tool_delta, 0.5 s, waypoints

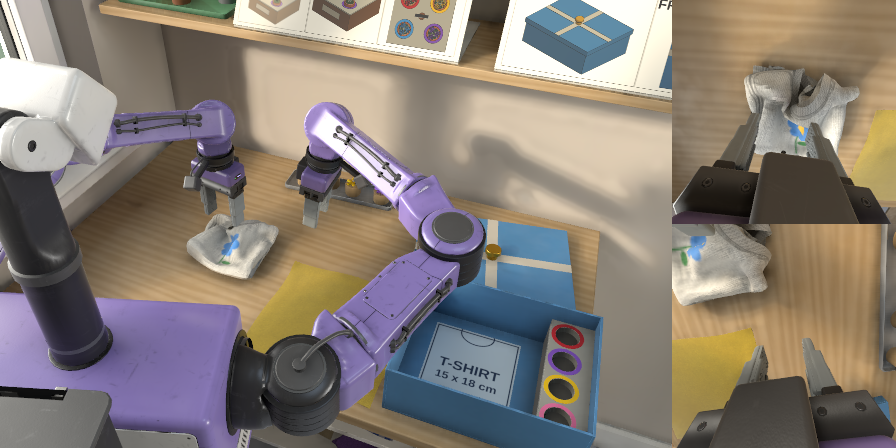R -33 749 935, -13 99 5, 37 0 93, 45. L -219 762 950, 0 100 1, 85 0 -52, 60. Base. Camera 841, 1 64 77, 100 -1 0

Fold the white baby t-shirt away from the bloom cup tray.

R500500500500500500501 L501523546500499491500 B500500500
